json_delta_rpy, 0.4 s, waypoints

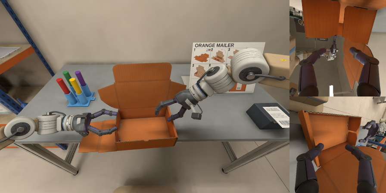R 392 -75 907, -3 66 -75, -4 75 66, 58, tips 0 -47 147, 0 28 147. L 377 126 888, 14 -98 -13, 97 16 -16, 64, tips 0 41 146, 0 -40 146. Base. Head 0 45. Camera 111 -1 1298, 71 0 -71, 0 -100 0

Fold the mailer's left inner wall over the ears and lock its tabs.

{"right": {"position": {"x": 7.7, "y": 50.5, "z": -25.2}, "rotation": {"roll": -24.7, "pitch": -1.3, "yaw": 0.7}, "grip": 0.32, "thumb": {"thumb_x": 0.0, "thumb_y": 17.3, "thumb_z": -1.0}, "index": {"index_x": 0.0, "index_y": 0.0, "index_z": 0.1}}, "left": {"position": {"x": -50.7, "y": 88.1, "z": -11.5}, "rotation": {"roll": -0.7, "pitch": 23.8, "yaw": 15.3}, "grip": 0.52, "index": {"index_x": 0.0, "index_y": -0.6, "index_z": 0.0}}, "base": {"forward": 0.0, "left": -0.1, "turn_left": 0.0}}
